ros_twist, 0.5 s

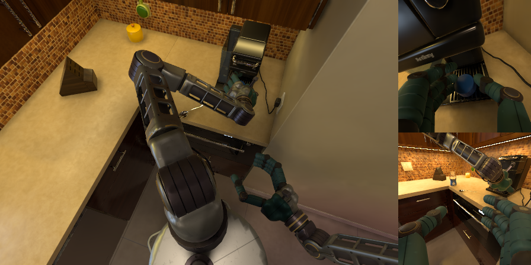R 316 224 127, -17 98 -14, 99 17 0, 104, tips 0 -68 232, 37 65 235, 0 65 234, -37 65 234. L 576 686 71, 51 74 -44, 65 -67 -36, 46, tips 0 41 232, 37 -33 234, 0 -33 234, -37 -39 235. Camera 4 62 1007, 20 42 -88, 90 -44 0

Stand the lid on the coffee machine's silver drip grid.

right_twist: {linear: {x: 0.000, y: 0.000, z: 0.000}, angular: {x: 0.00, y: 0.00, z: 0.00}}
right_gripper: {position: 0.105}
right_thumb: {thumb_x: 0.000, thumb_y: 0.000, thumb_z: 0.000}
right_index: {index_x: 0.000, index_y: 0.000, index_z: 0.000}
right_middle: {middle_x: 0.000, middle_y: 0.000, middle_z: 0.000}
right_ring: {ring_x: 0.000, ring_y: 0.000, ring_z: 0.000}
left_twist: {linear: {x: 0.010, y: 0.014, z: -0.017}, angular: {x: 0.00, y: -0.01, z: 0.02}}
left_gripper: {position: 0.042}
left_thumb: {thumb_x: 0.000, thumb_y: 0.000, thumb_z: 0.000}
left_index: {index_x: 0.000, index_y: 0.000, index_z: 0.000}
left_middle: {middle_x: 0.000, middle_y: 0.000, middle_z: 0.000}
left_ring: {ring_x: 0.000, ring_y: 0.000, ring_z: 0.000}
